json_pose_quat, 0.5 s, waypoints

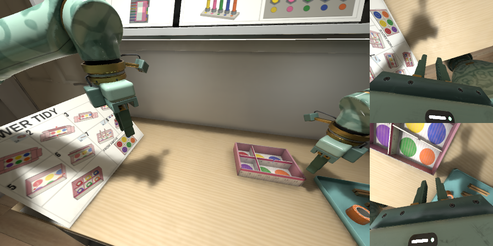R 546 -328 912, 1 0 -100, 62 -79 1, 22. L 440 213 1056, 1 -1 -100, -56 -83 0, 24. Base. Camera 224 18 1238, 82 17 -55, 21 -98 0
{"right": {"position": [0.546, -0.328, 0.912], "rotation": [0.003, 0.945, 0.326, 0.006], "gripper": 0.022}, "left": {"position": [0.440, 0.213, 1.056], "rotation": [0.002, 0.956, -0.294, 0.006], "gripper": 0.024}, "base": [0.000, 0.000, 0.000]}

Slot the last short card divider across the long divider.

{"right": {"position": [0.479, -0.421, 0.911], "rotation": [0.005, 0.822, 0.569, 0.001], "gripper": 0.025}, "left": {"position": [0.439, 0.214, 1.055], "rotation": [0.004, 0.956, -0.292, 0.009]}}
